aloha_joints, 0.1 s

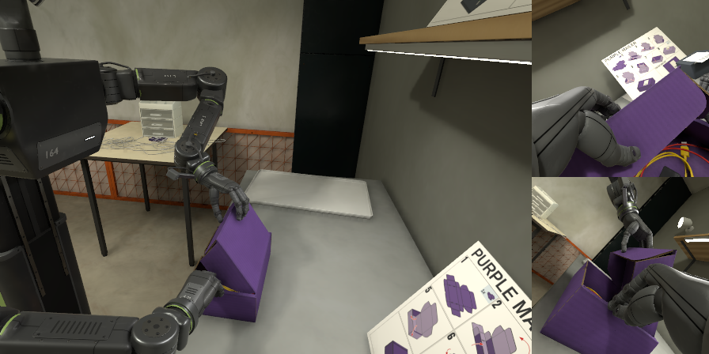R joints 25 36 -36 74 125 -65 -96, 487 -126 902, 7 65 -76, 8 76 65, 0, tips 10 40 103, 19 41 105, 3 47 106, -11 38 102, -23 40 92. L joints 92 34 -123 122 4 -58 121, 497 21 1001, 30 -31 -90, -92 17 -36, 42, tips 14 -12 105, 17 -67 105, 3 -66 105, -11 -66 102, -23 -68 92. Torso joints 808. Base. Camera 687 -594 1392, -15 90 -40, 98 18 3
[1.612, 0.595, -2.141, 2.137, 0.067, -1.019, 2.114, 0.52, 0.014, -0.012, 0.105, 0.017, -0.067, 0.105, 0.003, -0.066, 0.105, -0.011, -0.066, 0.102, -0.023, -0.068, 0.092, 0.442, 0.632, -0.630, 1.288, 2.176, -1.135, -1.667, 0.00, 0.010, 0.040, 0.103, 0.019, 0.041, 0.105, 0.003, 0.047, 0.106, -0.011, 0.038, 0.102, -0.023, 0.040, 0.092, 0.808, 0.000, 0.000, 0.000]

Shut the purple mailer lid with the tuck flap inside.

[1.197, 0.602, -2.150, 2.087, -0.727, -1.323, 2.223, 0.49, 0.012, -0.013, 0.105, 0.018, -0.066, 0.105, 0.003, -0.066, 0.105, -0.011, -0.066, 0.102, -0.023, -0.068, 0.092, 0.443, 0.625, -0.639, 1.276, 2.170, -1.129, -1.675, 0.00, 0.011, 0.041, 0.102, 0.019, 0.040, 0.105, 0.003, 0.045, 0.105, -0.011, 0.038, 0.102, -0.023, 0.040, 0.092, 0.808, 0.000, 0.000, 0.000]
